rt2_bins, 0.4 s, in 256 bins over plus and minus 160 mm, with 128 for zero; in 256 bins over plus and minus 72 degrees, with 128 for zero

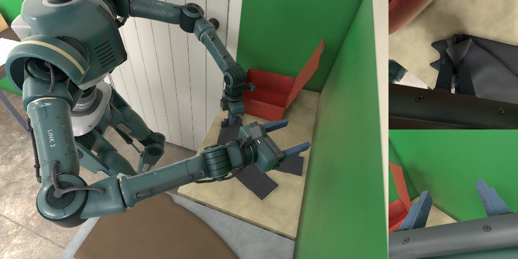R 646 -280 279, 88 47 -7, 47 -88 0, 70. L 521 5 17, 1 -3 -100, 34 -94 4, 7. Base. Camera 457 -685 752, -8 65 -75, 100 8 -4

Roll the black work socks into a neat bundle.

0 128 128 128 128 128 128 93 139 119 199 122 124 135 240 128 128 128
